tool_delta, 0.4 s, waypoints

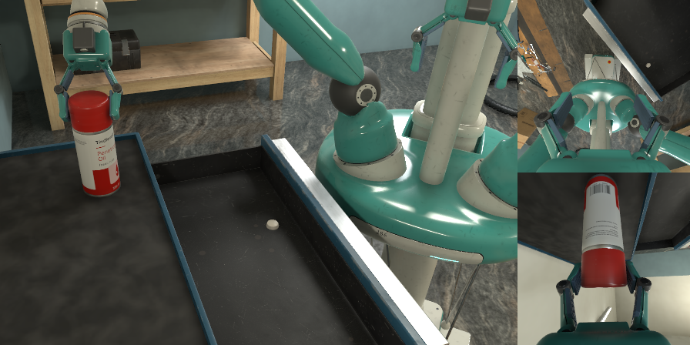R -257 407 745, 11 71 -70, 99 0 16, 64. L 278 277 645, 0 100 0, -91 0 41, 96. Camera 1521, 2 57 82, 100 -4 0

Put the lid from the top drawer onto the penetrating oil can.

R501500501500500500511 L500500500
